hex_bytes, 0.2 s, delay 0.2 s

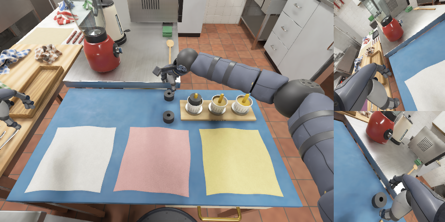R 10 495 533, 0 100 0, -42 0 91, 65, tips 15 7 124, 24 87 125, 7 87 125, -10 40 66, -22 39 59. L -470 415 307, 0 100 0, 8 0 -100, 66, tips 15 -6 125, 23 -87 125, 6 -88 126, -10 -40 66, -22 -39 60. Base. Head 0 52. Camera 1437, 0 79 62, 100 0 0

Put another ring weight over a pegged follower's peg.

8018048C180080080050B8008008008008008008008008008008008008008008008008008008008008004F7800800800800800800800800800800800800800800800800800800800800
